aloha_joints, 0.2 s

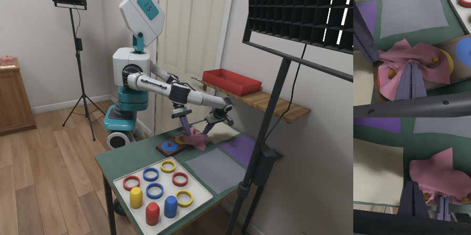R joints 93 46 -112 72 -56 77 79, 489 -256 60, -22 35 -91, -87 -49 2, 2. L joints 60 -7 -88 91 35 -63 39, 384 -258 48, 33 -56 -76, -88 -48 -2, 2. Torso joints 334. Base. Camera 153 -1280 723, 13 87 -48, 99 -10 8
[1.048, -0.116, -1.543, 1.590, 0.609, -1.102, 0.684, 0.01, 1.628, 0.795, -1.961, 1.255, -0.977, 1.338, 1.375, 0.02, 0.334, 0.000, 0.000, 0.000]

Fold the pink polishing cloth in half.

[1.031, -0.127, -1.562, 1.538, 0.655, -1.092, 0.659, 0.00, 1.626, 0.796, -1.951, 1.246, -0.979, 1.310, 1.363, 0.00, 0.333, 0.000, 0.000, 0.000]
